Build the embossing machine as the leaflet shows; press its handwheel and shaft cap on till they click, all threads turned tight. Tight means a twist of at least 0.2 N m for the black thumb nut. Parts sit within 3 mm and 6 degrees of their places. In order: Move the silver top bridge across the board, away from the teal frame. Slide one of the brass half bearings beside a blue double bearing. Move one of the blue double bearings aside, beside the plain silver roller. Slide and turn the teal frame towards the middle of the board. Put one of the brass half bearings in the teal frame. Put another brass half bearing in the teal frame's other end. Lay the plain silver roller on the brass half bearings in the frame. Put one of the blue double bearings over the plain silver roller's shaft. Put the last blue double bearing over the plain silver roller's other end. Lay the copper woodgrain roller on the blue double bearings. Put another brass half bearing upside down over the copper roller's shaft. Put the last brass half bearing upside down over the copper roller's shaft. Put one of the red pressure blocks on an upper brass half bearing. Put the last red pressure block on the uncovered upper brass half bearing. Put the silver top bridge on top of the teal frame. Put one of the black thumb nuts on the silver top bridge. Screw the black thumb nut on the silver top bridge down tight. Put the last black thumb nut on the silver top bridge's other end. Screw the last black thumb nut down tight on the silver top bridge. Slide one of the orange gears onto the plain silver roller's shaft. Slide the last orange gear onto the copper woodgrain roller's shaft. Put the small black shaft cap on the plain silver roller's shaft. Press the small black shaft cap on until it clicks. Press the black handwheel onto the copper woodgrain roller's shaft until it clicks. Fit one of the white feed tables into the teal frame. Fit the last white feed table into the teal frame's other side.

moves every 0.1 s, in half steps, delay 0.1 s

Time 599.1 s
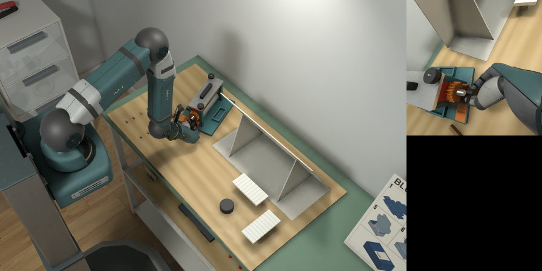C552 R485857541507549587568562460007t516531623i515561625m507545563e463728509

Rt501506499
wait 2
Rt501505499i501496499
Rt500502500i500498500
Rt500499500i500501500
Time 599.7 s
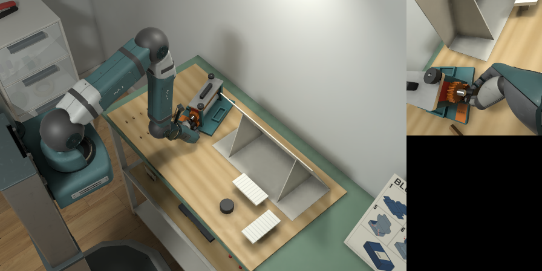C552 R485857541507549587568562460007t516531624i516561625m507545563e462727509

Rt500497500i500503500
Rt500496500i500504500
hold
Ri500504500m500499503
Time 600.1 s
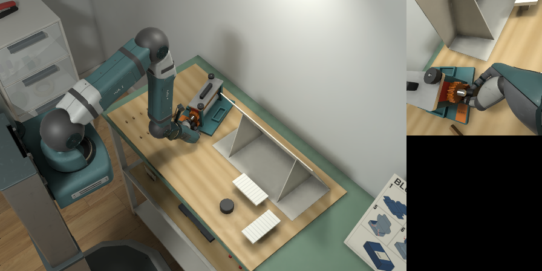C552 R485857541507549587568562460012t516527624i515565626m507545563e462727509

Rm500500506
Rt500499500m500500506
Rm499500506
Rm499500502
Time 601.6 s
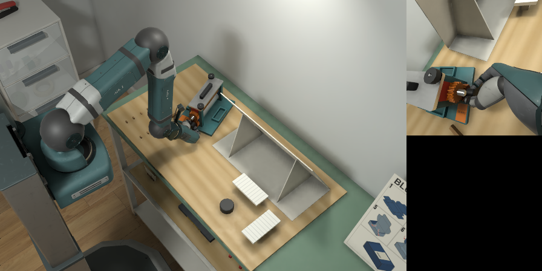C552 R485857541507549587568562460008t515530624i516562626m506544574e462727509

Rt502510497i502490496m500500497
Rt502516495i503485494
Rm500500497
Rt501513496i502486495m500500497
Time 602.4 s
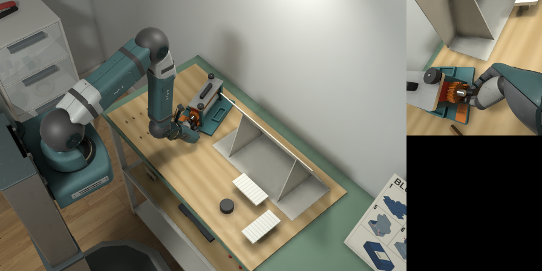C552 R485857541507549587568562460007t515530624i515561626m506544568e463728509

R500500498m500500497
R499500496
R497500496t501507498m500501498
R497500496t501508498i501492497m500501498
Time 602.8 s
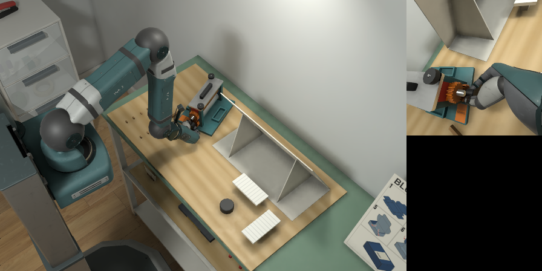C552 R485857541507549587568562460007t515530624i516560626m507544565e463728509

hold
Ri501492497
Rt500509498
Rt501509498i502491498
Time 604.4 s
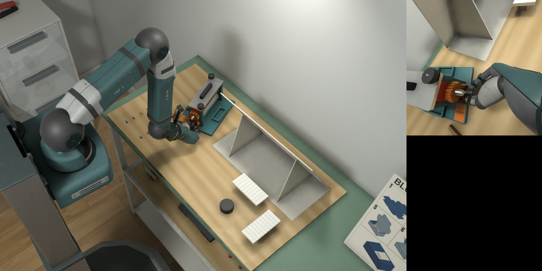C552 R485857540507549587567562460005t514532624i520559626m507545563e463728509

R508498511t506526489i502473487
R506500511t506528489i504472487
R506500511
R509500515i505473487
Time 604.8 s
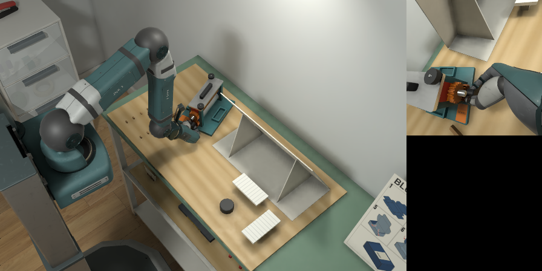C552 R485857541507549587567562460006t514531624i516559626m507545563e462727509

R511500516
R511498518
Rt504529489i505473487
hold
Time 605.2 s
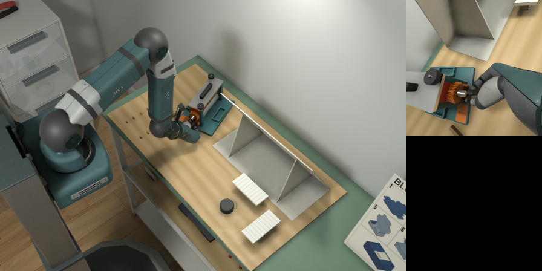C552 R486857541506550587567562459006t514531624i516559625m507545563e462727509

hold
R506500511
R503500508
R501500504
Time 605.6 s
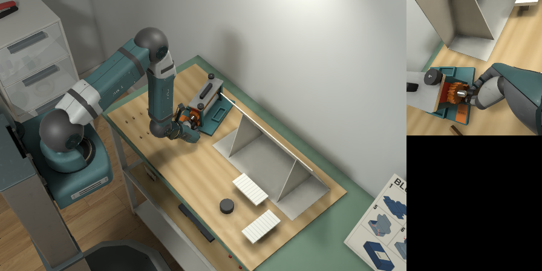C552 R486857541507549587567562460006t514531624i516559625m507545563e462727509

R498500500
R498500498
R495500497
hold
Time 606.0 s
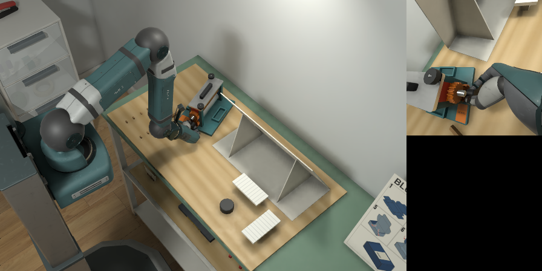C552 R485857541507549587568562460006t514531624i516559625m507545563e463727509

R498500498
hold
hold
Rt502515496i503486495
Rt499500500i500499500
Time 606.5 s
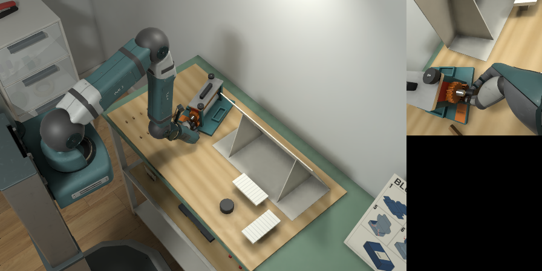C552 R485857541507549587568562460006t514531624i516559625m507545563e463728509

Rt500498500i499502500
Rt500496500i499504500
Rt500493499i499508499m500500502
Rt501495499i500508499m500499506
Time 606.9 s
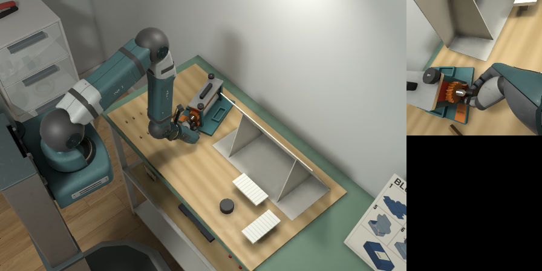C552 R485857541507549587568562460011t514528625i516563626m507545563e463728509

Rt501498500i500505500m500499504
Rt501501500i500501500m500498505
R499498496m500499504
R497496492m500500505
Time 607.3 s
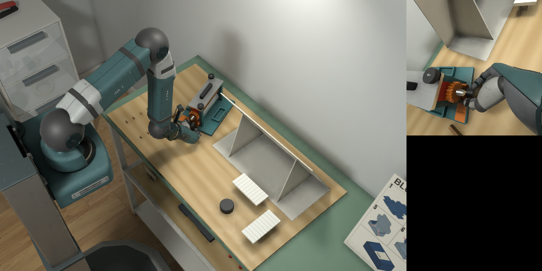C552 R485857541507549587568562460017t515525624i515569625m507543569e463728509

R497496492t500504500i500496500m500501504
R497498496
Ri500496500
Rt500503500i500496500
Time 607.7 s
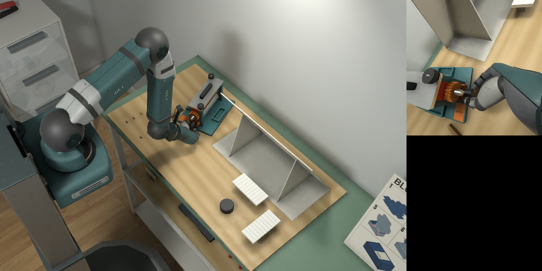C552 R484856540507549587568562460012t515528624i515566625m507544574e463727509

Rt500503500i500496500
Rt500503500i500496500
Rt500504499i500495499
Rt501515496i502485495m500500497
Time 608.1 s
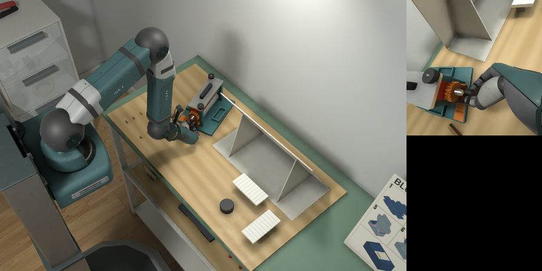C552 R484856540507549587568562460008t515530624i515563626m507544574e463727509

Rt502523491i504477490
Rt503524491i505476490m500500497
Rt503525490i505475489m500500497
Rt503525490i505474489m500500497
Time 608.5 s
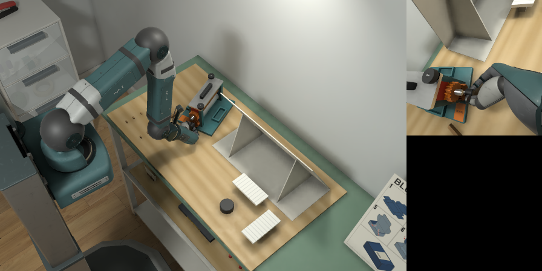C552 R484857540507549587568562460005t515532624i515561625m507544571e463727509

Rt503526489i505474488m500500497
Ri505473487m500500497
Rt503527489i505472487m500500497
Rm500500497
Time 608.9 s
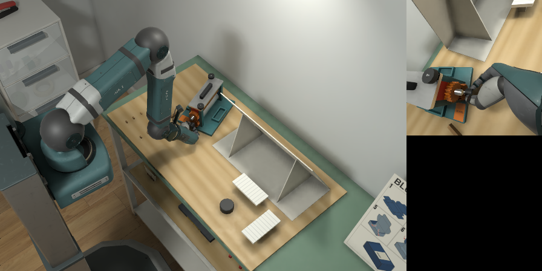C552 R484857540507549587568562460004t515533623i517561625m507544567e463727509

R502500502
R503500504m500501497
R503500508
R506500509
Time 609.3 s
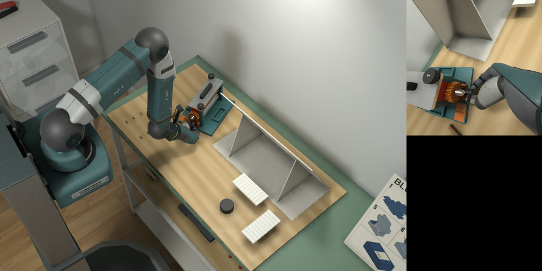C552 R485857540507549587568562460005t515533623i516561625m507545563e463727509

R506500509
R508498511t505530486i506469484
R511500514t506532485i506468483
R509500515
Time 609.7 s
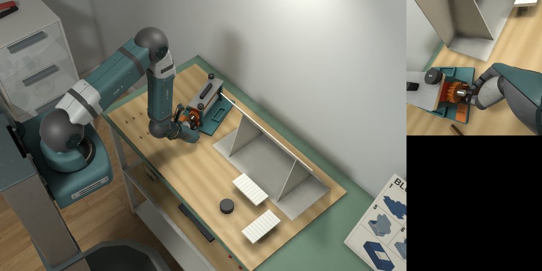C552 R485856541507549587567562460005t513533623i516561625m507545563e462727509

R508500513
hold
R508500513
hold
R506500511t506527488i505472487
R503500508t506524491i504476490
R503500504t506522492i504478491
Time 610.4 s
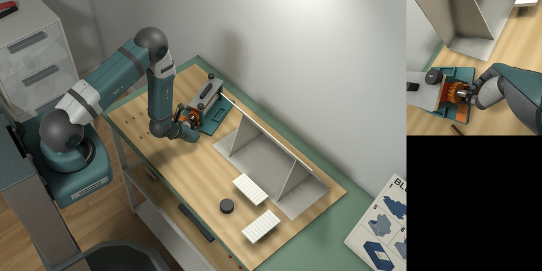C552 R485856541507549587567562460005t513533623i516560625m507545563e462727509

R500498500t505520493i502479491
R500498498t503519494i499480492
R498498498t503518494i499481492
R497500496t503518494i501482493
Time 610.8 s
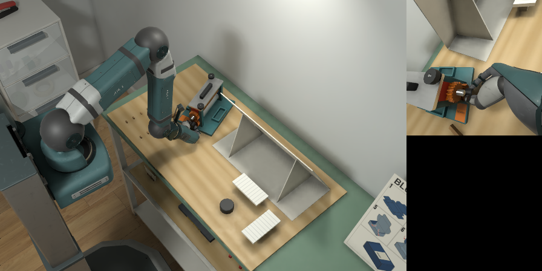C552 R485857540507549587567562460006t516532624i518561625m507545563e463727509

Ri503483494
Rt503517494
hold
hold
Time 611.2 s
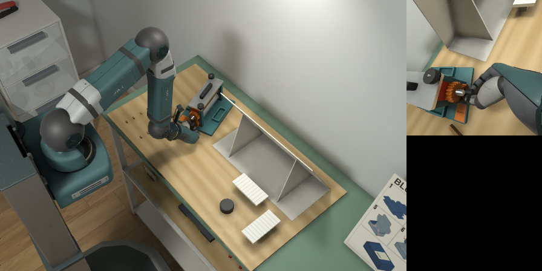C552 R485857540507549587568562460006t517532624i516561625m507545562e463727509

Rt502516495
hold
R500500500t501516495
R500500502t501512496i502487496
Rt500504499i500496499
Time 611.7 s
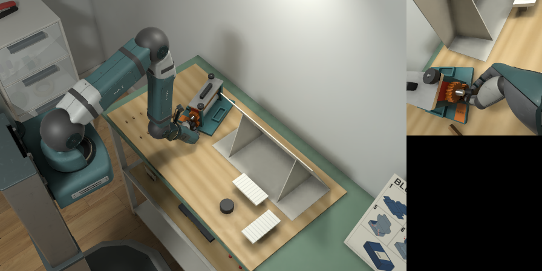C552 R485857540507549587568562460006t517532624i516561625m507545562e463727509

Rt500499500i500501500
Rt500497500i500503500
Rt500495500i500505500
Rt500495500i500506500m500499505
Ri500504500m500499506
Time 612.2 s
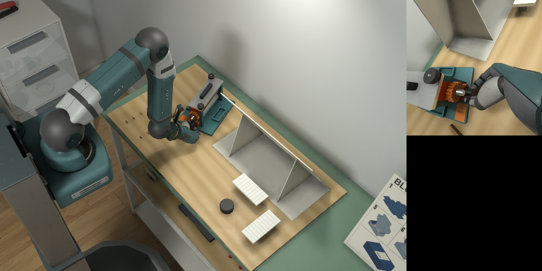C552 R485857540507549587568562460011t516529624i516564625m507545562e463727509

Rt499498500m499500506
Rm499500506
Rm500499505
Rm500499504
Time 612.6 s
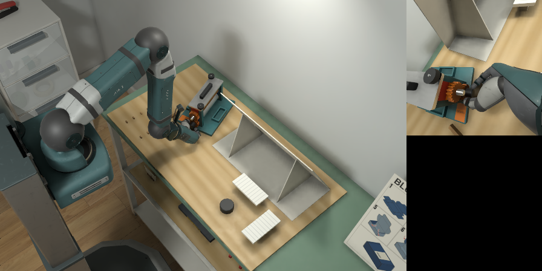C552 R485857540507549587568562460016t516525624i516569625m506544570e463727509

Rm500500502
hold
R500498498m500500501
R496498488500500498500
R492498475497498496500
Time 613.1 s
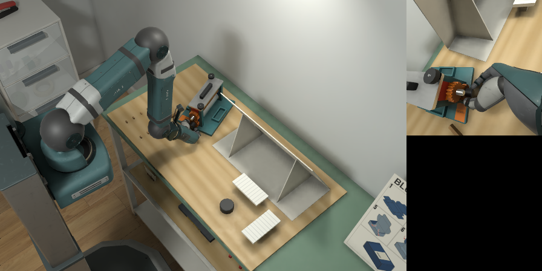C552 R485856540507549587568562460016t515525624i516569625m506543574e463727509

R492494465495496495500
R497490460492492491500t500493500i500507500
R505486459488488486500t500484500i500516500
R512482460483484483500
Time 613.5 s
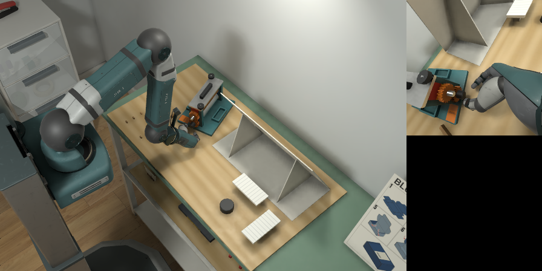C552 R484855533506553585573556460021t515522624i516573626m506543574e464726506

R517478459481480481500t500490500
R517478459478480479500
R517480459478480479500
R520478460478480479500
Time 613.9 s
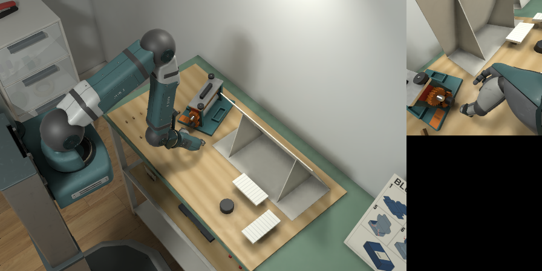C552 R487851524503564577585539464040t515509624i516584625m506543574e468722500

R520478460476480480500
R520480460477480482500
R518484461477480482500
R518486463477480482500
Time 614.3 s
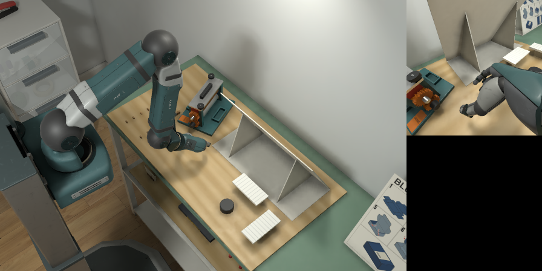C552 R491847515502576565594521472040t515508624i516584625m506543574e470717493

R516490463475480482500
R516494463475480484500
R518496463475480484500
R518498463475480484500
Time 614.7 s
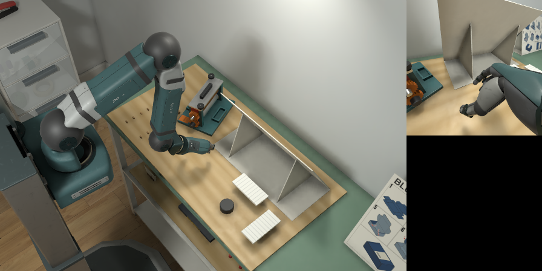C552 R494846507504586551599505484040t515508624i516584625m506543574e472714487

R516498463475480484500
R516498463473480486500
R516498463473480486500
R516498463473480486500
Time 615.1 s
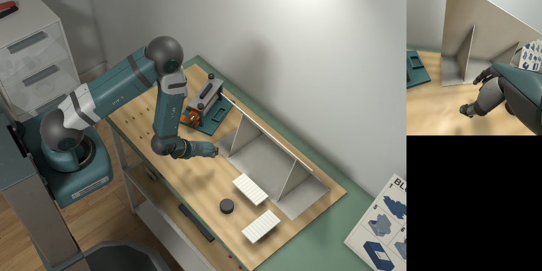C552 R498846498507594535600493500040t515508624i516584625m506543574e474712481

R516498463473480486500
R516500463473480486500
R514500463473480486500
R514500465472480488500
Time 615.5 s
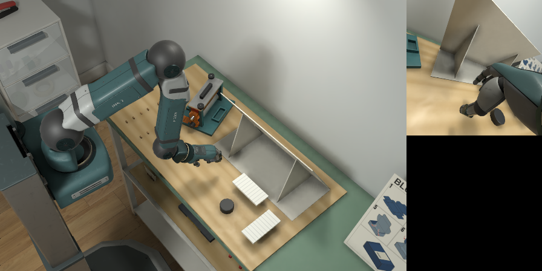C552 R501846490513598517597484516040t515508624i516584625m506543574e476712476

R514500465472480488500
R514504465472480488500
R516506463472482488500
R516508463472482490500
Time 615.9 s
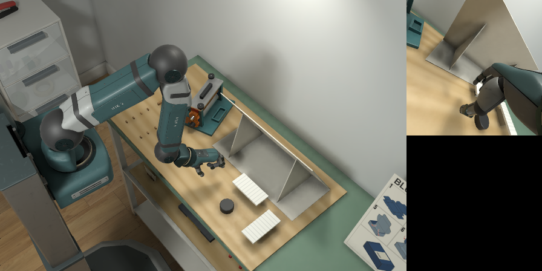C552 R504846482520598499592481534040t515508624i516584625m506543574e477712472

R514510465472482490500
R514510465472480490500
R514512465470480491500
R514512463470480491500
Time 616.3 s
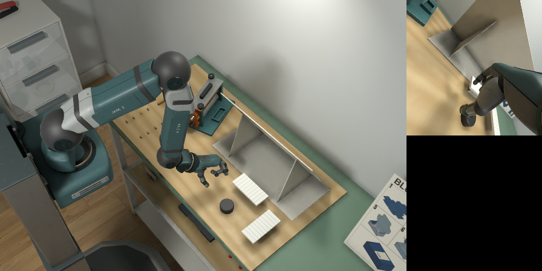C552 R508848474528594482585484550040t515508624i516584625m506543574e479714468

R514512463470482491500
R514512463470482491500
R512512465470482493500
R513512467472484492500
